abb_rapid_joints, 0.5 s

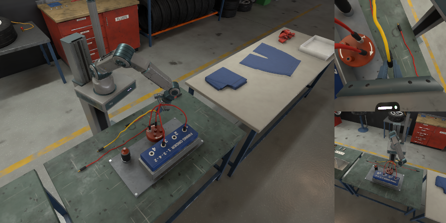R joints 15 48 38 101 144 -71 -19, 491 53 166, -36 -26 -90, -83 53 18, 14. Torso joints 570. Base. Camera 1025 -706 1117, -36 60 -71, 84 55 4
MoveAbsJ [14.9,48.0,37.7,101.0,143.8,-71.2,-18.7], vmax, fine, tool0;
g_MoveTo 14.0;
Set_torso [569.8];
Set_base [0.0,0.0,0.0];

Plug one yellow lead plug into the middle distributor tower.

MoveAbsJ [3.9,56.6,27.7,80.8,135.9,-93.6,-18.6], vmax, fine, tool0;
g_MoveTo 0.0;
